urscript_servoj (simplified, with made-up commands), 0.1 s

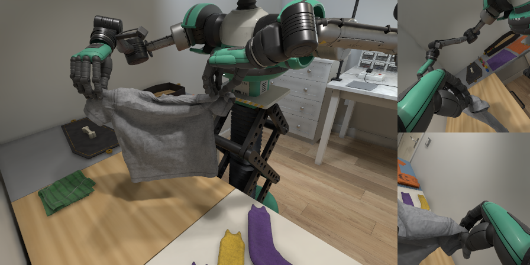R joints 73 40 -55 102 64 -53 14, 577 -21 1143, 30 27 -91, 67 62 40, 0, tips 16 43 122, 20 57 125, 4 58 124, -13 53 122, -27 56 110. L joints 94 83 -80 116 145 -66 -62, 371 191 1141, 1 -38 -92, -3 92 -38, 0, tips 15 -44 122, 22 -57 126, 4 -54 124, -12 -51 122, -28 -53 109. Torso joints 304. Base. Camera 771 534 1330, -59 -63 -50, -71 70 -5
right: servoj([1.2706, 0.6950, -0.9628, 1.7829, 1.1201, -0.9333, 0.2433])
right: rq_move(255)
right: set_thumb([0.016, 0.043, 0.122])
right: set_index([0.020, 0.057, 0.125])
right: set_middle([0.004, 0.058, 0.124])
right: set_ring([-0.013, 0.053, 0.122])
right: set_little([-0.027, 0.056, 0.110])
left: servoj([1.6449, 1.4419, -1.4015, 2.0187, 2.5233, -1.1575, -1.0832])
left: rq_move(255)
left: set_thumb([0.015, -0.044, 0.122])
left: set_index([0.022, -0.057, 0.126])
left: set_middle([0.004, -0.054, 0.124])
left: set_ring([-0.012, -0.051, 0.122])
left: set_little([-0.028, -0.053, 0.109])
set_torso([0.304])
set_base([0.000, 0.000, 0.0000])

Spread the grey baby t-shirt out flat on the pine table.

right: servoj([1.2722, 0.6920, -0.9639, 1.7815, 1.1177, -0.9344, 0.2452])
right: set_thumb([0.017, 0.051, 0.119])
right: set_index([0.020, 0.049, 0.122])
right: set_middle([0.004, 0.056, 0.123])
left: servoj([1.6440, 1.4442, -1.4017, 2.0174, 2.5247, -1.1602, -1.0867])
left: set_thumb([0.017, -0.055, 0.118])
left: set_index([0.020, -0.047, 0.122])
left: set_middle([0.004, -0.053, 0.123])
set_base([0.000, -0.002, -0.0003])
